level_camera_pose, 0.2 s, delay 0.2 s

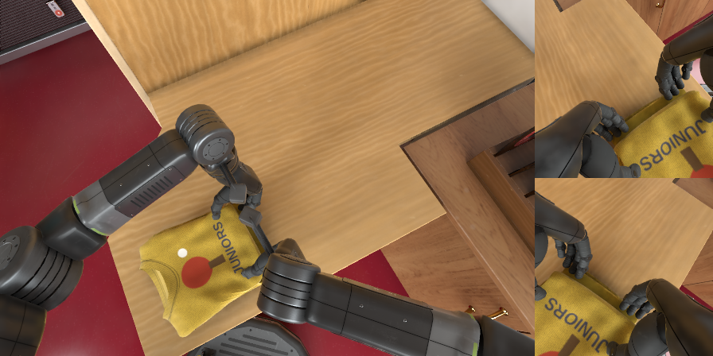R -38 647 56, -58 81 -11, 66 54 52, 47, tips 15 16 124, 21 78 125, 4 78 125, -12 79 121, -27 80 110. L -96 646 159, -39 81 -44, -79 -54 -29, 48, tips 15 -15 124, 21 -78 125, 4 -79 125, -12 -78 122, -27 -80 109. Base. Camera 1532, -3 94 34, 100 3 0
R490662264442581489566554552047t500500500i500500500m500500500r500500500l500500500 L476662290461581456421446471048t500500500i500500500m500500500r500500500l500500500 B500500500

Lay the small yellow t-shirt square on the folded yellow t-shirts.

R490661264445583491568551554047r500499500 L476661290464583457419449470047
